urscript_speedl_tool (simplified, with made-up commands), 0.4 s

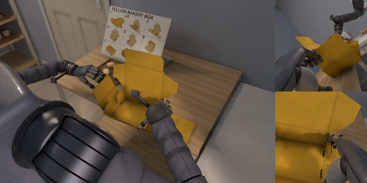R 20 659 588, -36 89 27, 61 1 79, 96, tips 16 -30 111, 23 124 111, 3 127 111, -13 123 111, -29 119 91. L -223 645 789, 71 64 -29, -54 76 35, 64, tips 15 -7 125, 21 -86 126, 4 -86 125, -12 -87 122, -28 -89 109. Base. Camera 1500, -3 66 75, 100 5 0

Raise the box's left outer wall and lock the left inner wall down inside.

right: speedl(in_tool([0.001, 0.015, -0.011, 0.00, 0.00, 0.00]), a=5)
right: rq_move(0)
right: set_thumb([0.000, 0.004, 0.005])
right: set_index([-0.002, -0.003, 0.000])
right: set_middle([-0.002, -0.003, 0.002])
right: set_ring([0.000, -0.002, 0.002])
right: set_little([0.000, 0.000, 0.000])
left: speedl(in_tool([0.000, 0.000, 0.000, 0.00, 0.00, 0.00]), a=5)
left: rq_move(84)
left: set_thumb([0.000, 0.000, 0.000])
left: set_index([0.000, 0.000, 0.000])
left: set_middle([0.000, 0.000, 0.000])
left: set_ring([0.000, 0.000, 0.000])
left: set_little([0.000, 0.000, 0.000])
set_base([0.000, 0.000, 0.000])
